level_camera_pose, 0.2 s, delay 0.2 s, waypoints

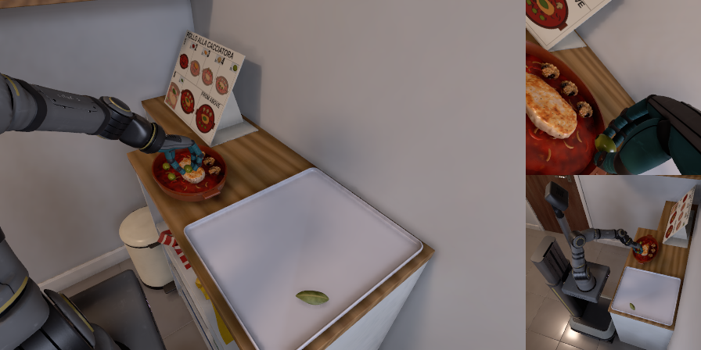R -186 426 567, 11 99 4, 79 -11 60, 16, tips 12 26 104, 18 54 105, 3 54 105. Base. Camera 524, -1 62 78, 100 1 0
R453606392511599504579489560016t500500500i500500500m500500500 B500500500

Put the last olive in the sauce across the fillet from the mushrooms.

R440606393508600505581491557013t500502500i500498499 B500500501
